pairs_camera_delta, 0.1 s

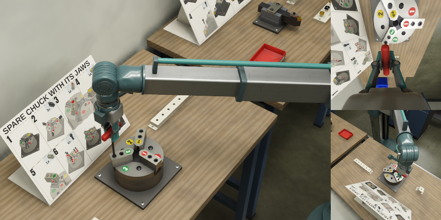R -161 73 1546, 0 70 72, 81 42 -41, 14. Base. Camera 1390, -1 -70 -72

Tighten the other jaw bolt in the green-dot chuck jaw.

position x=+0 y=+1 z=+1 rotation rx=+0.2 ry=+24.7 rz=+25.5 grip=-14
